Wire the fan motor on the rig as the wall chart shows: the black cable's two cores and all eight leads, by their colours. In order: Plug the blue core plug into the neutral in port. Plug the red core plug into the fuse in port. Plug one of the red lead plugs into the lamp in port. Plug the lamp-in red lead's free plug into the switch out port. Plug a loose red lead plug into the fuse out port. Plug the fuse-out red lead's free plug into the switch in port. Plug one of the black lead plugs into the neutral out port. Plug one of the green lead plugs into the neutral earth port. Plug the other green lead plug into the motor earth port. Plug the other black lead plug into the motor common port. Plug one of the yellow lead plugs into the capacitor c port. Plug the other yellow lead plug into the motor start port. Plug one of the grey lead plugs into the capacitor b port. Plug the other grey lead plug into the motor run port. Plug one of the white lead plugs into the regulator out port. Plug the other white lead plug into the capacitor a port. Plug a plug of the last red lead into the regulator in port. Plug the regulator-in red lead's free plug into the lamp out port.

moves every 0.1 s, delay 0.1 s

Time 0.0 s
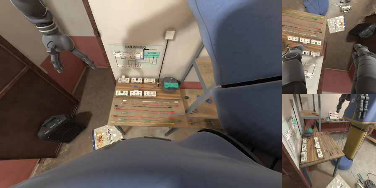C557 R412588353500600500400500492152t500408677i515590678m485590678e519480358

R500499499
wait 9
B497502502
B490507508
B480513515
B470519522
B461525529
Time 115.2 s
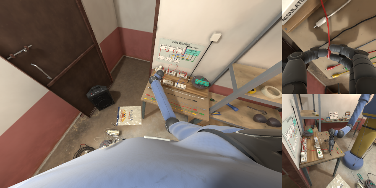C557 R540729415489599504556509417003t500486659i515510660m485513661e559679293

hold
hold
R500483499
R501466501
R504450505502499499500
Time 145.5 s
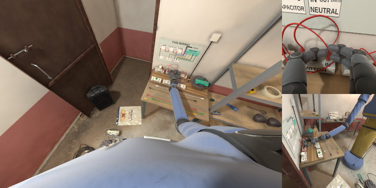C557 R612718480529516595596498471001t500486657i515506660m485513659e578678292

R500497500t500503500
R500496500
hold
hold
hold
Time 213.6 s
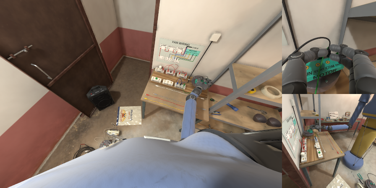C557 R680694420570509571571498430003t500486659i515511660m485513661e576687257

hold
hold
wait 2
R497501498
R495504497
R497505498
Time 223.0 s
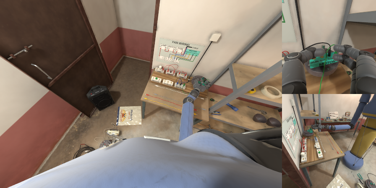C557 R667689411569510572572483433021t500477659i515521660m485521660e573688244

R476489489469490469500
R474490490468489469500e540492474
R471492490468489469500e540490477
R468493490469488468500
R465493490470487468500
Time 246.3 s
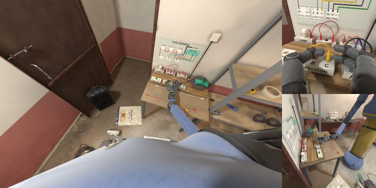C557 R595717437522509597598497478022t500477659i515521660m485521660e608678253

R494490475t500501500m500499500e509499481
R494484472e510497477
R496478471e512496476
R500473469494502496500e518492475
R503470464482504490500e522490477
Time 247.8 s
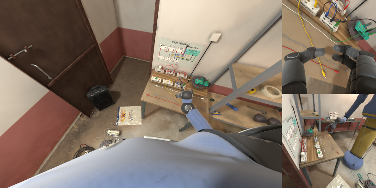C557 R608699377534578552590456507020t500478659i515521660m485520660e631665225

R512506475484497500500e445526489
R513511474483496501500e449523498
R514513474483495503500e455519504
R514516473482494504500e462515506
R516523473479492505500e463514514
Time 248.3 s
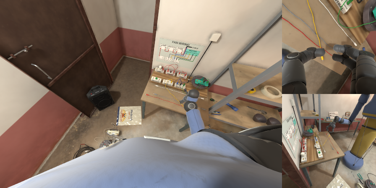C557 R617706361526593527589466529020t500478659i515521660m485520660e597681219

R518533472475490508500e463514523
R514537477477490510500e467512527
R508535486483491509500e477507526
R504529493490494506500
R502520497
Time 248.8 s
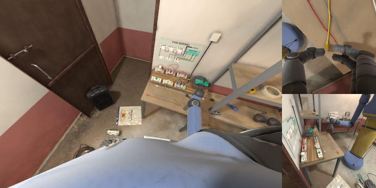C557 R622723350510600499586492550020t500478659i515521660m485520660e582686228

R500509499
hold
R499499499
hold
hold
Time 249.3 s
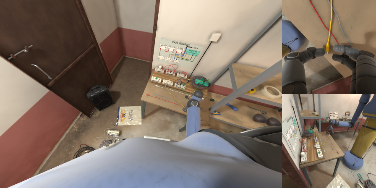C557 R623728350509600498586493551020t500478659i515521660m485520660e580687230

hold
R499505500t500502500i500498500m500499500
R498512500500501500500t500503499i500498499m500498500
R498515499t500501500i500498500
R499512499t500503498i500497499m500497499
R499509499t500500501i500500501m500500501
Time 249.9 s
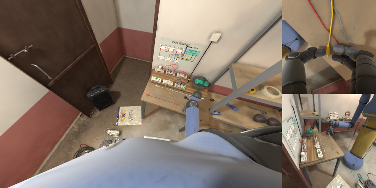C557 R623732350509600497586494550017t500480658i515519660m485519660e578687230

R499507499t500499501
Rm500501501
hold
hold
R498499500
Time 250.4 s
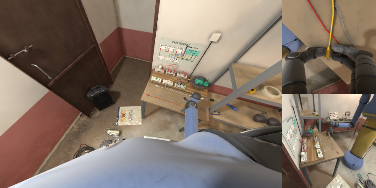C557 R623736350509600498586493550017t500479659i515519660m485519660e577687229

R498499501
hold
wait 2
Rt500506500i500495500m500495500
hold
Ri500494500m500495500
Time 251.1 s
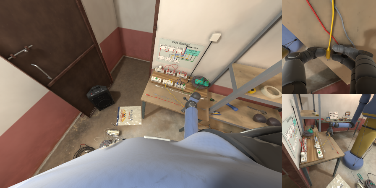C557 R622736351509600498586493550012t500482659i515517661m485517660e577687230

Rt500504500i500494500m500495500
Rt500499500i500494500m500499500
Ri500494499
Rt500502498i500498498m500497498
Rt500504498i500498498m500496498
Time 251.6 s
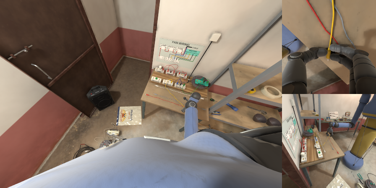C557 R622736351509600498586493550006t500484659i515510661m485514661e577687230

R499497499
R499495499
R499492499t500503499
R499490500m500497499
R500488500t500504498i500497498
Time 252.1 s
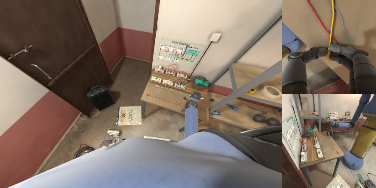C557 R622734350509600498586493550003t500485659i515510660m485512660e578687230

R500486500t500505497m500496498
R499488499i500496498m500495498
R499493499t500506497
Ri500496498m500494497
Ri500495498
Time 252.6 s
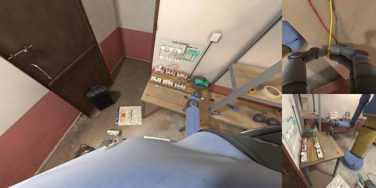C557 R622729351509600498586493550003t500486659i515510660m485512660e579687230

Rt500507496m500493497
R500490500
R500475501
R503460506504504498500
R507450513512511494500
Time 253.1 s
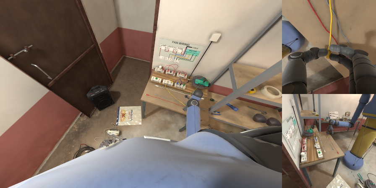C557 R623723351509600498586493550002t500486659i515509660m485512661e583686231

R513448522518517491500
R517452529522520490500
R521459537524520491500
R524466542525519492500
R526473546526518492500
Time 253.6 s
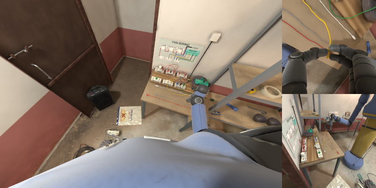C557 R632699367528592526594467513002t500486659i515509660m485512661e599682230

R527480547527517493500
R528485547528516494500
R527490546529516494500e469512515
R526493545530515494500e459514514
R525497543530513494500e454514513
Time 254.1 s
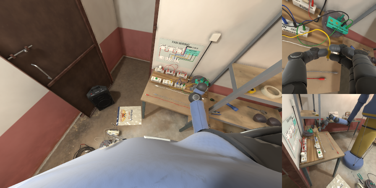C557 R647690392550568553587462467002t500486659i515509660m485512661e596683238

R524501539531512494500e459511512
R524504536532511494500e470507511
R523507532532509494500e478505512
R522508529532507494500e484503516
R520508526528505495500e490501521
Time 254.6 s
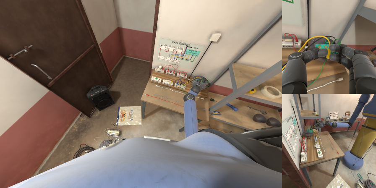C557 R661690411565533568575480437002t500486659i515509660m485512661e583686244

R520508525519503497500e499499526
R518506521510501498500
R514505515504500499500
R508502508
R503499503
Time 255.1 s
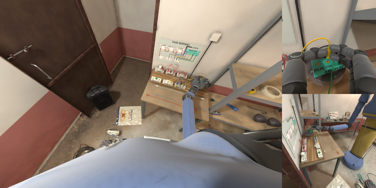C557 R671694423570509571571496430002t500486659i515509660m485512661e582686255

hold
hold
hold
hold
hold
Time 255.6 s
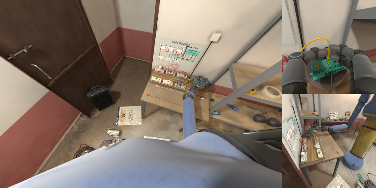C557 R672694424570509571571496430002t500486659i515509660m485512661e583686256

R498501497
R496504497
R498506498
R500505501
R501503501
R500502500
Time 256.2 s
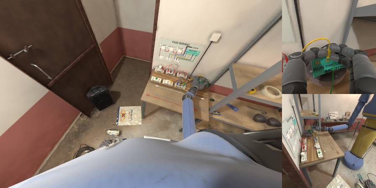C557 R672697424570509571571496430002t500486659i515509660m485512661e582686256

hold
hold
hold
hold
hold
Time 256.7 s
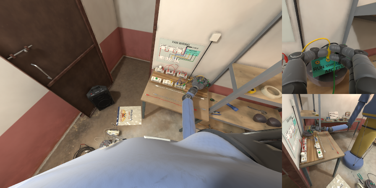C557 R672697424570509571571496430002t500486659i515509660m485512661e582686257

hold
R499503498
R499506498
hold
R499503499
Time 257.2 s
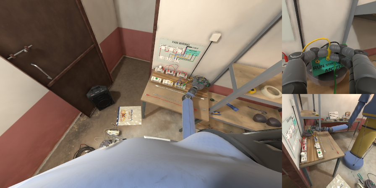C557 R672698424570509571571496430002t500486659i515509660m485512661e582686257

hold
hold
hold
hold
Rt500508496i500495497
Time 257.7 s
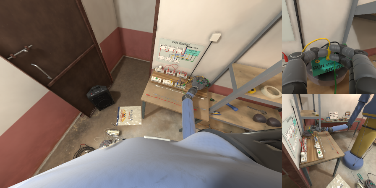C557 R672698424570509571571496430002t500486659i515509660m485512660e582686257

Rt500504497i500499498m500497497
Rt500498499i500505500m500503499
Rt500494500i500509501m500507500
Rt500494500i500509501m500507500
Rm500506500
Ri500502500m500505501
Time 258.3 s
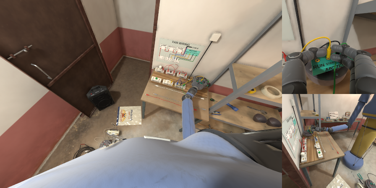C557 R672699424570509571571496430014t500481658i515518660m485517659e582686257

hold
R499497498
R501492500
R502489501
R501490501
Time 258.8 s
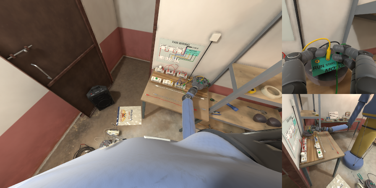C557 R673697424570509571571496430018t500480658i515519660m485520660e582686257

hold
Rm500500501
hold
Rm500499500
hold
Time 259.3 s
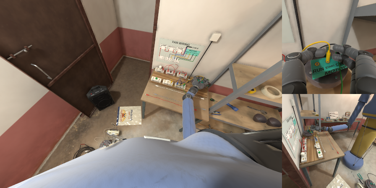C557 R673697424570509571571496430017t500479658i515519660m485519660e582686257

hold
Rt500505501i500495500m500495500
hold
Rt500504500i500495500m500495500
Rt500504500i500495500m500494500
Rt500499500i500495500m500498500
Ri500495499m500500499
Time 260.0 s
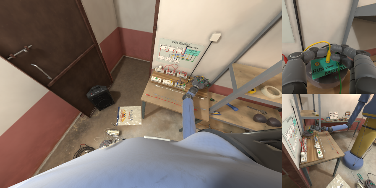C557 R673696424570509571571496430006t500484659i515513661m485514661e582686257

Ri500494499
Ri500494499
Ri500495500
Ri500494499
Rt500506498i500497498m500497499
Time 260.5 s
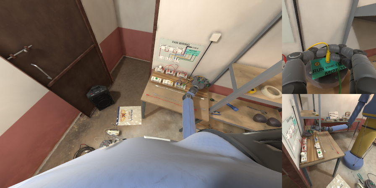C557 R673697424570509571571496430006t500482659i515507661m485514660e582686257

Rt500510495i500494495m500493497
Rt500510495m500493497
R500499499t500507496i500495497m500496498
R500501499t500504498i500497498m500498499
R499504499t500503499i500498499
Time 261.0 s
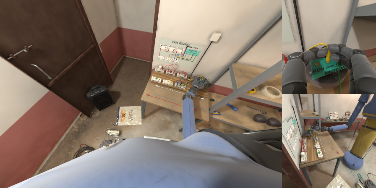C557 R673697425570509571571496430002t500485658i515506660m485512659e582686257

R499508499
R499511499e503499502
R499511499
R499508499t500504498i500496498
R499505499500500500500m500497499
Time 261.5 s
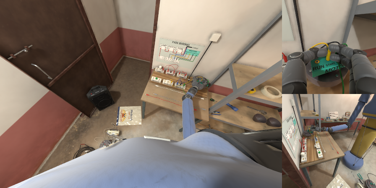C557 R673699425570509571571496430003t500485659i515507661m485513659e583686258

R500500499t500505498i500495498
R500496500i500495497m500496499
R500496500t500506497i500494497
hold
hold
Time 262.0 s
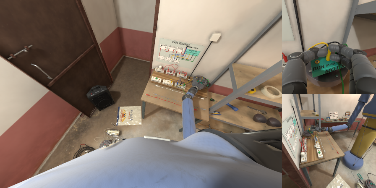C557 R673699425570509571571496430002t500485658i515507660m485513659e582686257

Rt500504498i500496498m500497499
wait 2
Rt500503498i500497498m500498499
Rt500500499i500501499m500501500
Rt500496500i500509500m500505501
Rt500493501i500513500m500507501
Ri500512500m500507501
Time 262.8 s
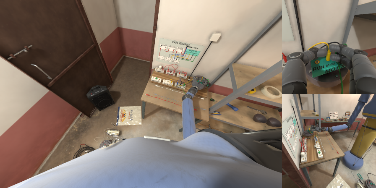C557 R673698425570509571571496430009t500482658i515512660m485515660e582686257

Rt500496500i500507500m500506500
Rt500499500i500502500m500505500
hold
R498498497m500504501
R495496494m500503501
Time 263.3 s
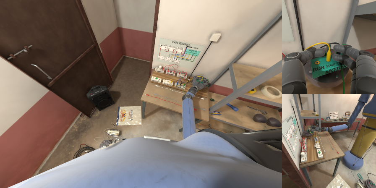C557 R673698425570509571571496430021t500478659i515521660m485521659e582686257

R490494489
R484491484m500499501
R480487480m500498500
R478482480e491503482
R475478483500499502500e494502481
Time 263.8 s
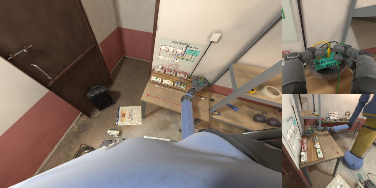C557 R666695418570509571571496430021t500478659i515521660m485522660e577687248

R469477485498492511500m500499500
R462478484495486520500
R454481483492486524500
R447486484490488525500e502499481
R441491487488491523500e495500493
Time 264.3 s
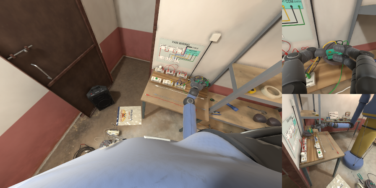C557 R645685410551533579581513442021t500478659i515521660m485521660e577687234

R441496489488494521500e485502504
R440499491488498520500e475504514
R440502491487501519500e472504520
R440504492487503518500e482502522
R441506494487505516500e505500522
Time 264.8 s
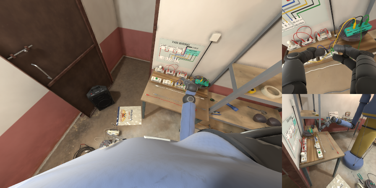C557 R615686405530563571575530442021t500478659i515521660m485521660e568689239

R445509495487507515500e535496524
R449511495487508514500
R453512496488510512500
R454512497488511512500
R455513497488512512500
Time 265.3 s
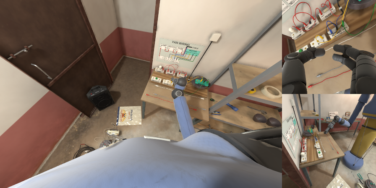C557 R587693402521582553557534425021t500478659i515521660m485521660e598682253

R450517497487516514500e503493542
R447521497486520514500e490496543
R449523498485522515500e475500540
R454525498486524515500e464504534
R461526499487525514500e460506527
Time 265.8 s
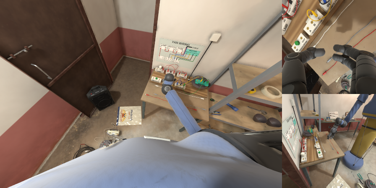C557 R562705401512595528521525406021t500478659i515521660m485521660e596679273

R468526498488526513500e459506521
R474526499488526512500e460505516
R480526499490526511500
R486525499492521508500
R491522499495515506500
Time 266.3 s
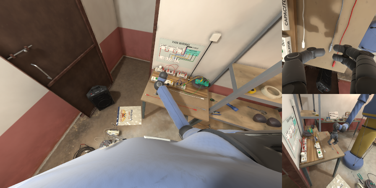C557 R548720400497600506472504404021t500478659i515521660m485521660e577682280

R495517499
R497513498
R499506499500500499500
hold
hold
